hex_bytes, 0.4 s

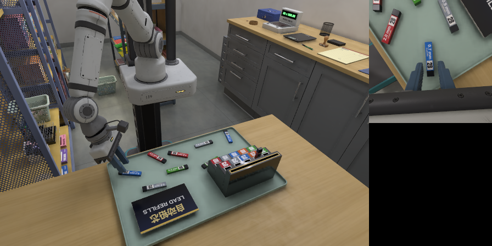R -183 548 488, 37 93 -2, -6 1 -100, 26. Base. Camera 1460, 1 61 79, 100 -2 0

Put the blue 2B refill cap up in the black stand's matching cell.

7F07FB8268088027F7C31800800800
